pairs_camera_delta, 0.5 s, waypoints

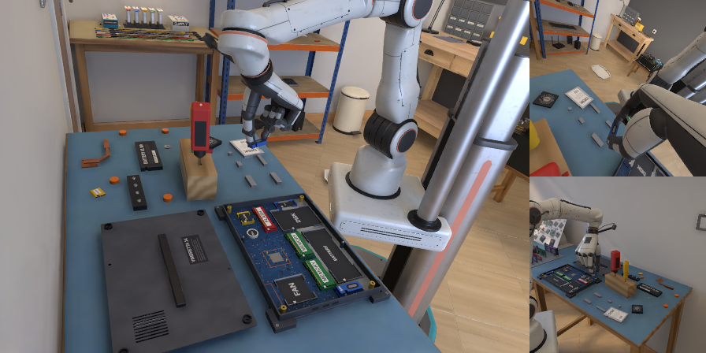R -15 -101 914, -23 77 59, 72 -28 64, 13, tips 21 43 176, 22 91 177, 9 64 88, -14 61 79, -31 60 72. Base. Camera 1345, 13 -84 -52

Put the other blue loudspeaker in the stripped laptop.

position x=+59 y=+103 z=-11 rotation rx=-2.8 ry=+14.9 rz=+8.1 grip=-13 thumb thumb_x=+2 thumb_y=+18 thumb_z=-5 index index_x=+2 index_y=-17 index_z=-5 middle middle_x=+0 middle_y=+0 middle_z=+0 ring ring_x=+0 ring_y=+0 ring_z=+0 little little_x=+1 little_y=+0 little_z=+0 | base forward=+0 left=+0 turn_left=+0.0
